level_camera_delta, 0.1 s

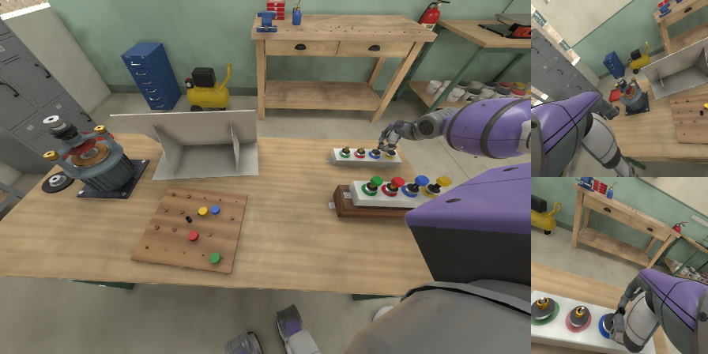R 447 479 510, -16 99 5, 30 0 96, 3, tips 18 33 107, 19 57 109, 7 44 64, -10 42 58. L -456 137 8, 0 100 0, 41 0 -91, 96, tips 15 12 123, 21 -106 124, 4 -106 125, -12 -107 122. Base. Head -24 53. Camera 566, 0 80 60, 100 0 0

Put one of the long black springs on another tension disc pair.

R499505500500500500497t500503498i501495497m500500500r500499501 B500500500 E499500
